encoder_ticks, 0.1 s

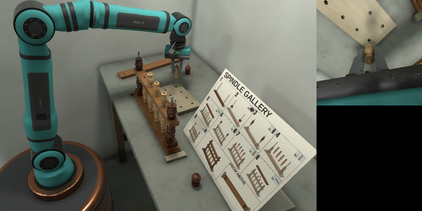R joints -13 6 98 0 76 -58, 695 146 115, 0 0 -100, -95 33 0, 24. Camera 413 -864 718, 15 78 -61, 98 -19 0
1901,2113,3163,2047,2914,1388,24

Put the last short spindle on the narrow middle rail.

1909,2079,3114,2047,2999,1380,1
